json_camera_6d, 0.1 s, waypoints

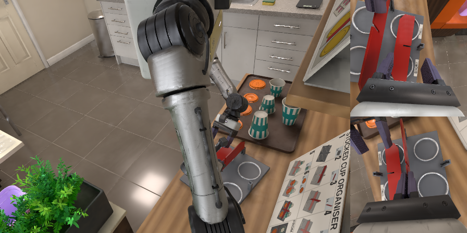R 163 182 969, 57 16 80, 71 40 -58, 3. L 184 102 1076, -41 90 12, -71 -40 58, 65. Base. Camera 896, -11 -75 -65
{"right": {"position": [0.163, 0.182, 0.969], "rotation": [0.417, -0.902, -0.114, 0.706, 0.400, -0.585], "gripper": 0.003}, "left": {"position": [0.184, 0.102, 1.076], "rotation": [-0.572, -0.156, -0.805, -0.711, -0.396, 0.581], "gripper": 0.065}, "base": [0.000, 0.000, 0.000]}

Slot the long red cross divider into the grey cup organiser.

{"right": {"position": [0.164, 0.192, 0.978], "rotation": [0.421, -0.899, -0.122, 0.706, 0.409, -0.577], "gripper": 0.000}, "left": {"position": [0.184, 0.102, 1.076], "rotation": [-0.574, -0.158, -0.803, -0.709, -0.395, 0.584], "gripper": 0.065}, "base": [0.000, 0.000, 0.001]}
